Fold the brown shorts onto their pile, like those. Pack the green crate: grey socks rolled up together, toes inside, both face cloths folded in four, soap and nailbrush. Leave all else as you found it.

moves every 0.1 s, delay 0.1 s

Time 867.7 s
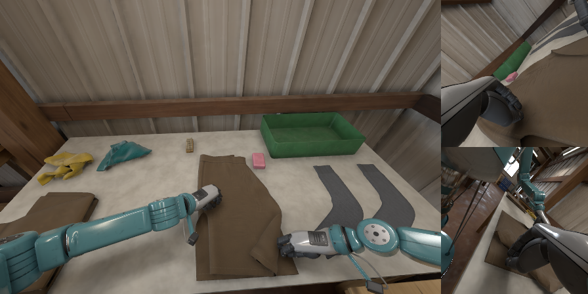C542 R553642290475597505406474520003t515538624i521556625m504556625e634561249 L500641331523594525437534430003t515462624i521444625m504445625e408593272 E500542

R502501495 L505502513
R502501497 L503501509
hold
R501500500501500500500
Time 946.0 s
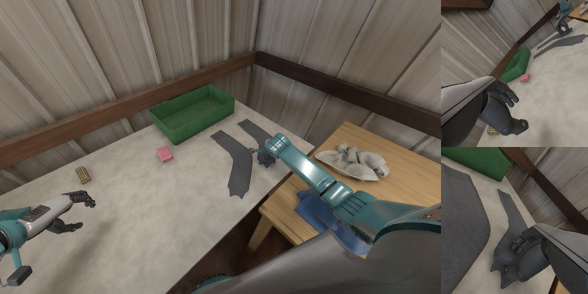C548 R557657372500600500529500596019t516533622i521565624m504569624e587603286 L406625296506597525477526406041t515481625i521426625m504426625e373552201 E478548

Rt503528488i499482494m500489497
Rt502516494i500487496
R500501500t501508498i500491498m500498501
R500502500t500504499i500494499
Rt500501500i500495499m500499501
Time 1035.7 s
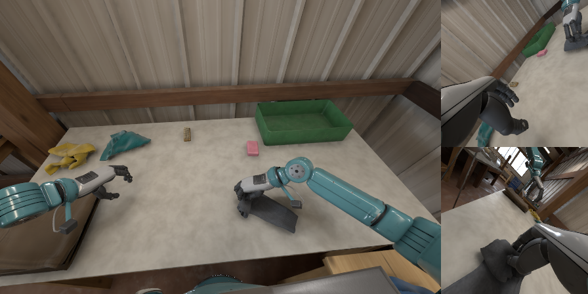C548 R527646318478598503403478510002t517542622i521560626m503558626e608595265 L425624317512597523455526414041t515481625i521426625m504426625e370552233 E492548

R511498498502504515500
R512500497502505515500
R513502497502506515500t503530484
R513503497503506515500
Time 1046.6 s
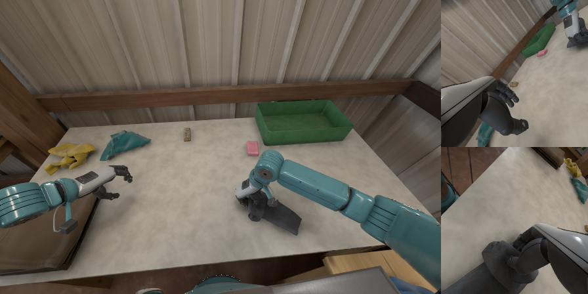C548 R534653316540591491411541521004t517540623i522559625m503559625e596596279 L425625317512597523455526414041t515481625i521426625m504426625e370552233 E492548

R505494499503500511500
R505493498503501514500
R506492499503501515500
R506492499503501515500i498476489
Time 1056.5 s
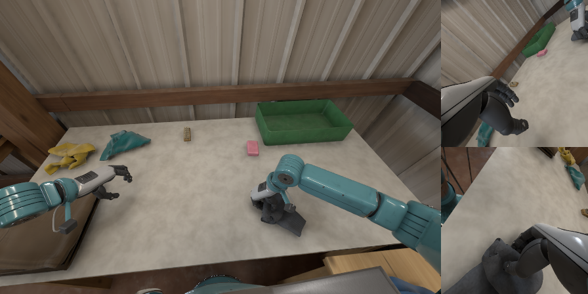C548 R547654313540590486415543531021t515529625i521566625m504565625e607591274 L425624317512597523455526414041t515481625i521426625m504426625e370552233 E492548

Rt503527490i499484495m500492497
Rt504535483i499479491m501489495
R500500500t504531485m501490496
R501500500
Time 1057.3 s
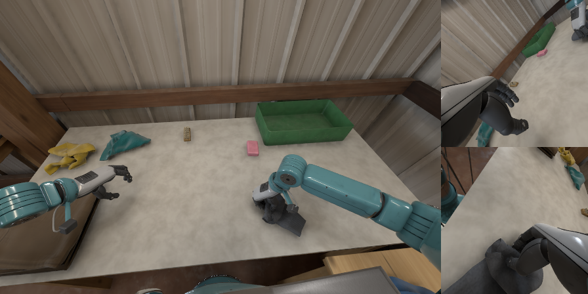C548 R548653312540591486415542531007t516538623i520559624m504560624e608590274 L425624317512597523455526414041t515481625i521426625m504426625e370552233 E492548

hold
Ri498480491m501488495
Rt503533483i496480491
hold
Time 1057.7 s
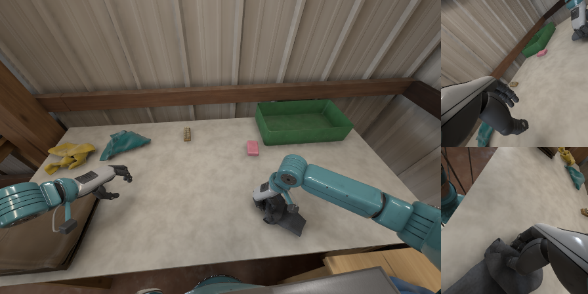C548 R548653312540591486415542531006t516538623i523559624m505560624e608590274 L425624317512597523455526414041t515481625i521426625m504426625e370552233 E492548

Rm500488495
hold
hold
Ri492482492m500487495
hold
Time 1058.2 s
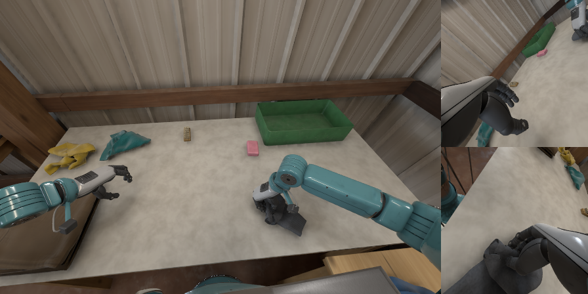C548 R548653312540590486415543531006t517538623i526558624m505560625e608590274 L425624317512597523455526414041t515481625i521426625m504426625e370552233 E492548

Ri494481491
Rt504534483i498479491
Ri498479490
R501499500501500502500
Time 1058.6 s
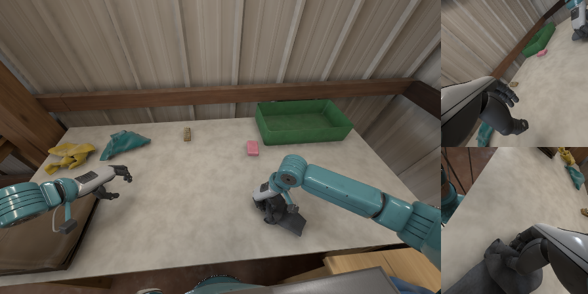C548 R548653312540591486415542531006t517537624i525557624m505560625e608590274 L425624317512597523455526414041t515481625i521426625m504426625e370552233 E492548

R502498499502500504500t503535482m500487494
R504495499503500507500i501478490
R505493498503500511500
R506492498504501514500
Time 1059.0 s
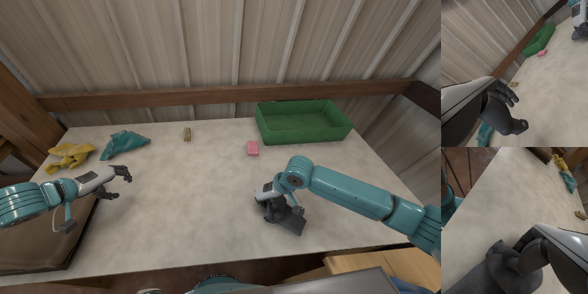C548 R549652312531595489411533532006t513538624i517558624m505559625e613588270 L425624317512597523455526414041t515481625i521426625m504426625e370552233 E492548

R506492497505501515500
R507491497505500515500
R507491496505500515500
R508492496506501515500
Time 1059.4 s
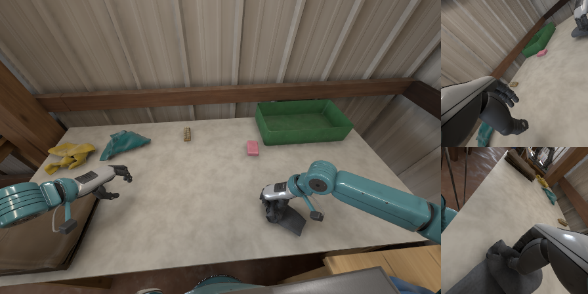C548 R551648311510599496407510534006t513538623i517558624m505560625e623581262 L425624317512597523455526414041t515481625i521426625m504426625e370552233 E492548

R509493496506501515500
R510494496506501515500
R510495495505500515500
R510495495505501516500
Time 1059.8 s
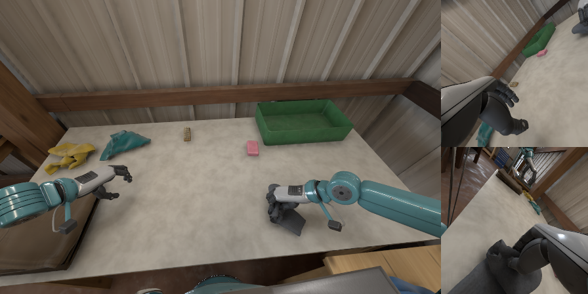C548 R554645309488599504407487535006t513538623i517559625m505560625e630572256 L425624317512597523455526414041t515481625i521426625m504426625e370552233 E492548

R510495496506501515500
R511497495506501515500
R512498495506501515500
R513500494506501514500
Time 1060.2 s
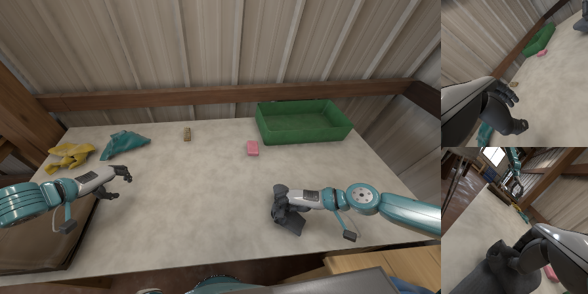C548 R558644307467594512413465535006t513539623i517559625m505560626e632570247 L425624317512597523455526414041t515481625i521426625m504426625e370552233 E492548

R513502494506501513500
R513503493505501513500
R513504494505501511500
R512506494504501509500e485521478
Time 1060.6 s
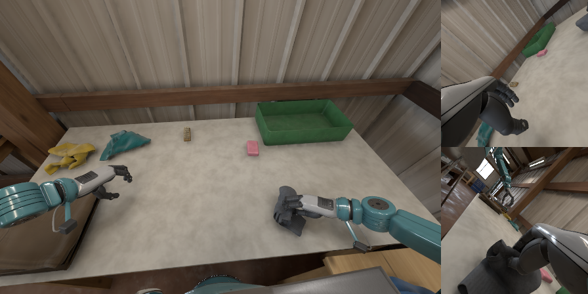C548 R563644305452585520421448533006t513539623i517559625m505560626e628579235 L425624317512597523455526414041t515481625i521426625m504426625e370552233 E492548

R511508494503501508500
R510510494502501506500
R510510495502501505500
R508508496502501504500
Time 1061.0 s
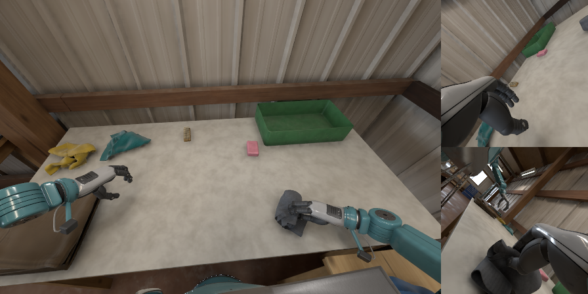C548 R567648303444579524427439532006t513539623i517559625m505560626e623586229 L425625317512597523455526414041t515481625i521426625m504426625e370552233 E492548

R507507497502501504500e490512493
R505505498e490511494
R503503499e493507496
R501501500500500501500e497503499
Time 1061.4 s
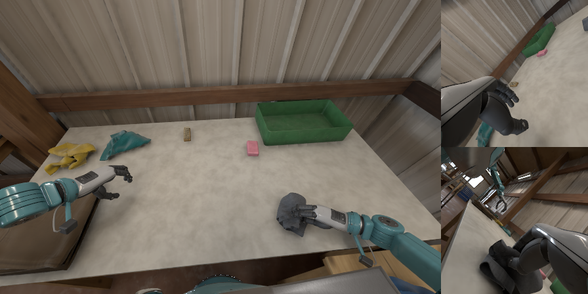C548 R570650302442577526430436531006t513539623i517559625m505560626e620590227 L425625317512597523455526414041t515481625i521426625m504426625e370552233 E492548

hold
R500500500500500500500
hold
hold
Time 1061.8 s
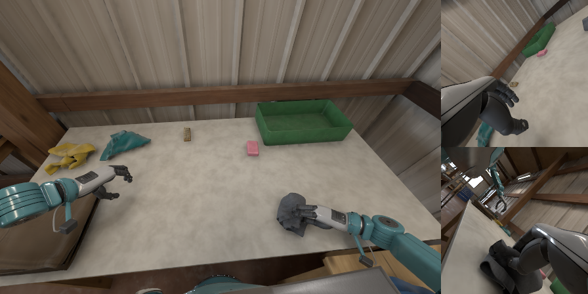C548 R570650302441577526430436531006t513539623i517559625m505560626e620590227 L425624317512597523455526414041t515481625i521426625m504426625e370552233 E492548

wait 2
R499500500t507533483i503478490
R498499500t505523490i503483493m499490496
R498498501t503505498i503494498m499498498
R498498501t502495501i504501500m499500499
R498498501t501490501i502506500m500505499
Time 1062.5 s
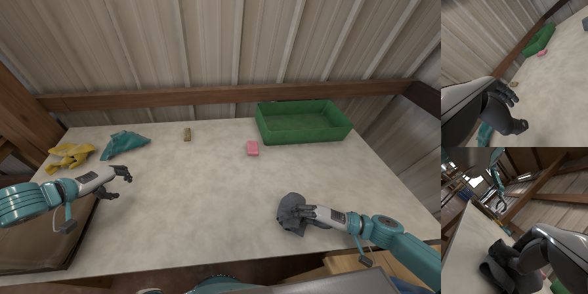C548 R569650302441577526430436531008t514537624i520560625m504561626e620590227 L425624317512597523455526414041t515481625i521426625m504426625e370552233 E492548

R498499501t501494501i502503501m500502500
R498499501t501491500i501508501m500507500
R498498501t500495500i500504500m500504500
Rt500497500
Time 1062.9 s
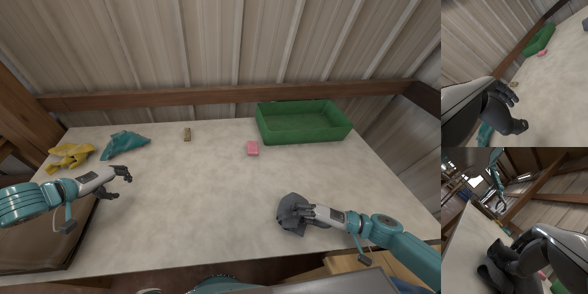C548 R568649303441577526430436531025t515527625i522566626m504567625e620590227 L425624317512597523455526414041t515481625i521426625m504426625e370552233 E492548

hold
R502500499t500499500i500502500m500501500
R504499498
R508498497m500501500
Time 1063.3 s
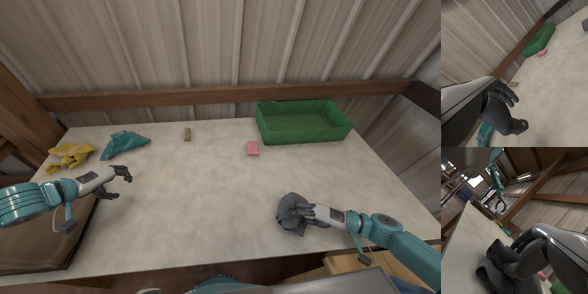C548 R568649302441577526430436531028t515525625i521568625m504568625e620589227 L425624317512597523455526414041t515481625i521426625m504426625e370552233 E492548

R511496496500500499500t500498500i500502500m500502500
R511492495498500496500t500493500i500507500m500508500
R509488495496501492500t500487500i500512500m500513500
R505485498494501488500t500484500i500516500m500516500
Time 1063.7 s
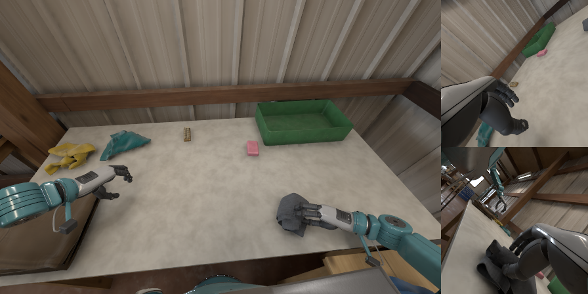C548 R573646301444579525428439532038t515521625i522574625m504574625e624584225 L425624317512597523455526414041t515481625i521426625m504426625e370552233 E492548

R501484500494501485500t500486500i500513500m500513500
R499484501493501484500e525456516
R497485502493501485500t500500499i500499500m500499500e524453525
R494489504493501485500t500497500i500503500m500502500e520453536
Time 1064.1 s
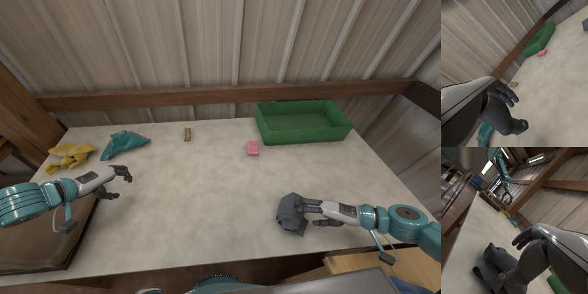C548 R574640300463591517417459539068t515505625i522588626m504589625e634566231 L425625317512597523455526414041t515481625i521426625m504426625e370552233 E492548

R491494505493501485500t500492500i500508500m500508500e514453547
R490497507493501485500t500485500i500514500m500515500
R489499507493501485500t500485499i500514499m500516500
R489500508494500487500i500509498
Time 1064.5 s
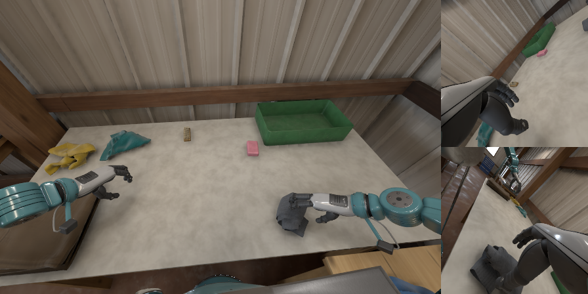C548 R571638302484598508411483543090t515495625i522600626m504599626e637545256 L425624317512597523455526414041t515481625i521426625m504426625e370552233 E492548

R489501507495500489500
R493500505496500492500
R496500503498500494500
hold
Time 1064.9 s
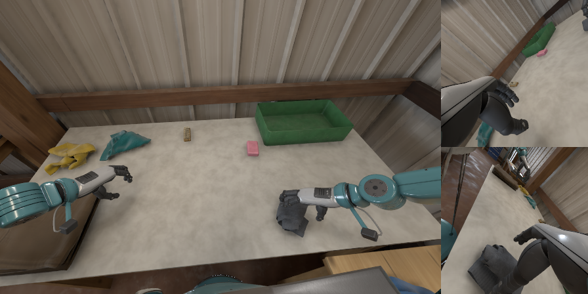C548 R568638304499600500410498544096t515488623i521602626m504606626e627531278 L425625317512597523455526414041t515481625i521426625m504426625e370552233 E492548

hold
hold
hold
hold
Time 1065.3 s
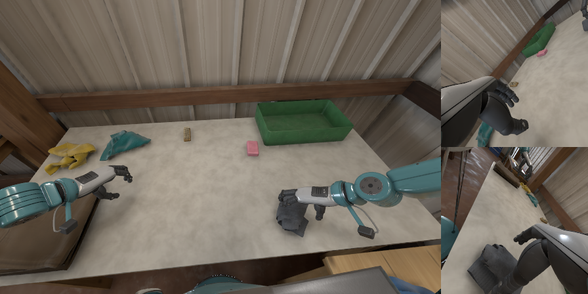C548 R568639304500600500410500544096t515488623i521601626m504606626e626531279 L425625317512597523455526414041t515481625i521426625m504426625e370552233 E492548

hold
hold
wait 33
Re502503497
hold
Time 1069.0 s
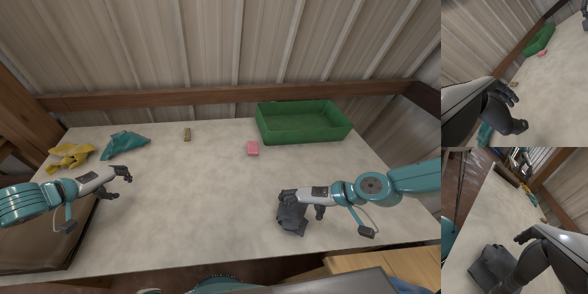C548 R568638304500600500410500544096t515488623i521602626m504606626e627531279 L425624317512597523455526414041t515481625i521426625m504426625e370552233 E492548

hold
hold
Ri500504499
hold
hold
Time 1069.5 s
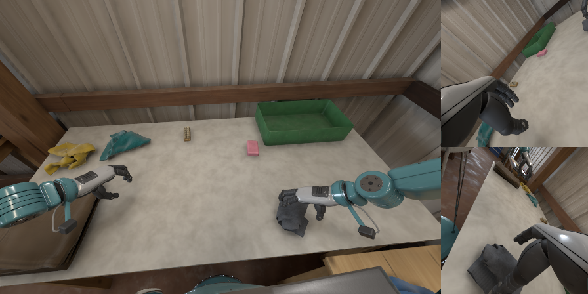C548 R568638304500600501410500544096t515488623i522604625m504606626e627531278 L425624317512597523455526414041t515481625i521426625m504426625e370552233 E492548

hold
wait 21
R500499500499500500500
R500498499499500501500
R501496497499499502500
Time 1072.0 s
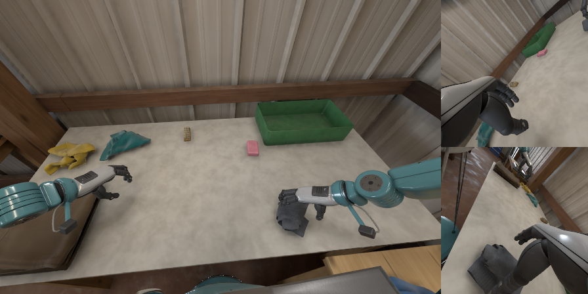C548 R568638304500600500410500544096t515488623i522606624m504606626e627531278 L425624317512597523455526414041t515481625i521426625m504426625e370552233 E492548

R502493494498499504500
R503491492497498505500
R503491490495497505500e514508474
R503493487494496504500e514513470
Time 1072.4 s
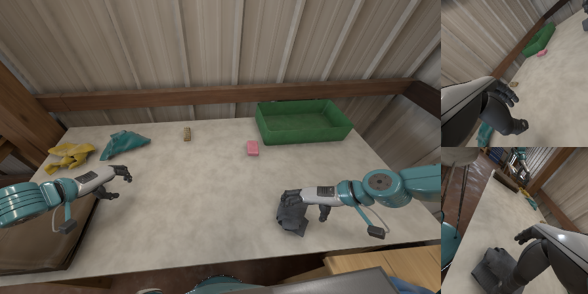C548 R568634301493600495409496541096t515488623i522606624m504606626e632533269 L425624317512597523455526414041t515481625i521426625m504426625e370552233 E492548

R503495485494496503500e513520467
R502499483493495501500e513527468
R501502484493494499500e508533469
R499507486493495496500e503540473
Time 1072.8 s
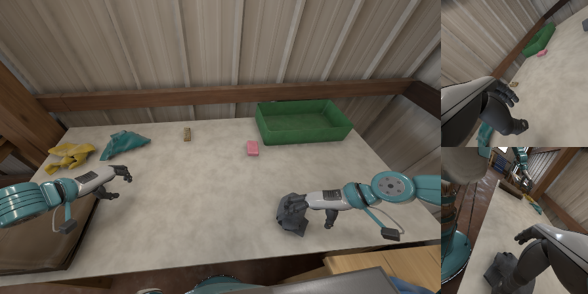C548 R569633295492599487407497536096t515488623i522606624m504606626e636540259 L425624317512597523455526414041t515481625i521426625m504426625e370552233 E492548

R497510491494495494500e499545479
R494512497495496491500
R492513503496497489500
R490511511498499487500
